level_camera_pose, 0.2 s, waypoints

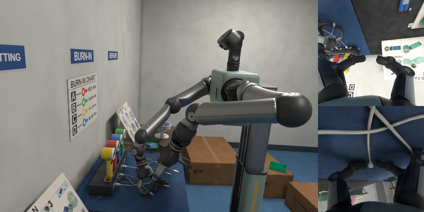R -12 720 1046, 33 90 -29, 78 -9 62, 19, tips 0 -19 129, 23 100 132, 0 18 131, -23 102 129. L 8 471 793, -44 89 14, -30 0 -95, 23, tips 0 21 129, 23 -102 129, 0 -19 131, -23 -101 131. Base. Camera 724, 1 23 97, 100 -5 0
R497680512533590471578491562019t500500500i500500500m500500500r500500500 L502618448456589514470500405023t500500500i500500500m500500500r500500500 B500500500

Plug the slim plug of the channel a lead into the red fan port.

R497681512533590471578491562012t500504500i500503497m500495499 L502618448456589514470500404023i500500501r500497497
